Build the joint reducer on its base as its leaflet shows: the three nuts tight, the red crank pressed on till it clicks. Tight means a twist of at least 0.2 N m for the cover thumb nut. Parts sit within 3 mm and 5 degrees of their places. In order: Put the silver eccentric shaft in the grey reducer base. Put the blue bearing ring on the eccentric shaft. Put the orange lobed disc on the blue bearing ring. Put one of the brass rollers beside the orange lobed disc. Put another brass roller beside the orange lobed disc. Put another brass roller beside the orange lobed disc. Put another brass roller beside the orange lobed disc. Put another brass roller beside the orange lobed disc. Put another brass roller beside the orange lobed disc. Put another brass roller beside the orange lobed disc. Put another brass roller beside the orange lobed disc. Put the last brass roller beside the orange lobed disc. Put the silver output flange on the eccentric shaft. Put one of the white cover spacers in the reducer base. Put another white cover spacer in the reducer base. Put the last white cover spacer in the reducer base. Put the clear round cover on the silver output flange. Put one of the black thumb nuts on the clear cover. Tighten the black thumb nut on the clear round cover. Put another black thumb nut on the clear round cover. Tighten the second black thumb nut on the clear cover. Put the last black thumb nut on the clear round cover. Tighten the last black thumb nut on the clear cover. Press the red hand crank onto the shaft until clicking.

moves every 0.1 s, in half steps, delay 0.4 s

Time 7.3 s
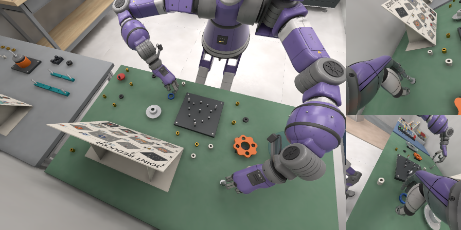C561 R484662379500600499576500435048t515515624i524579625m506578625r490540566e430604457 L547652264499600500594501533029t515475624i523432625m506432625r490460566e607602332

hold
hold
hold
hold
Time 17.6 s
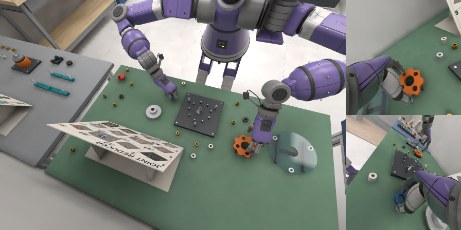C561 R485669372500600500576500435033t515519625i524567626m506566625r490540566e429608449 L568658304500600500520500598073t515497625i523409625m506409625r490460566e644585342

Rr500500497 Lt499502500i499498500m500505499
Rr500500497 Lt500506500i497493500m499522491
Rm499494498 Lt500511499i494489499m499542470
Rr500500497 Lt500512498i493489498m500539455
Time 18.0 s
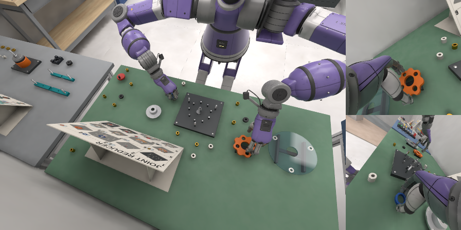C561 R485670372500600500576500435031t515520624i524566625m507566625r490540565e429608449 L568658304500600500520500598073t515497625i523409625m506409625r490460566e644585342

Lt500509498i495493498m501523464
Rr500501497 Lm501506483
Lm501502493
Lm500500495
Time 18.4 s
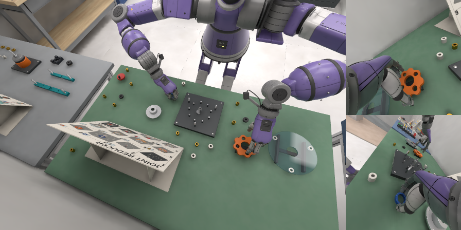C561 R485670372500600500576500435030t515521624i524566625m507566625r490540561e429608449 L568658303500600500520500598071t515503625i520402625m505434615r490460566e644585342

Rr500501498
Lm500500498
hold
hold
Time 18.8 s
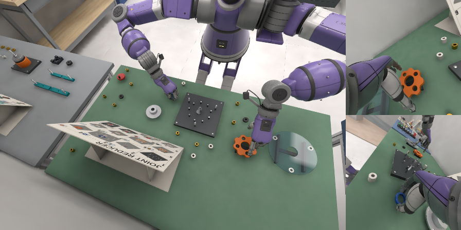C561 R485670372500600500576500435030t515521624i524566625m506565625r490541558e429608449 L568658303500600500520500598071t515512623i515395623m506456579r490460566e644585342

R501482498 Lt500492502i500507502
R507462492 Lt500489502i500512502
R524448478500502500500
R543446466500504500500 Lt500494500i500507500
R560446452500504500500 Lt500496500i500504500
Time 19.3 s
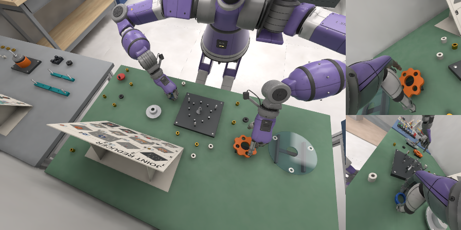C561 R485670372500600500576500435030t515521624i524566625m506565625r490542556e429608449 L568658303500600500520500598071t515512623i515395623m506457574r490460566e644585342

R573448444500504500500 Lt500496500
R581456437500506500500 Lt500496500i500505500m500500499
R582466436500506500500e538544374 Lt500499500i499500500m500500499
R579474439498506499500 Lm500499500
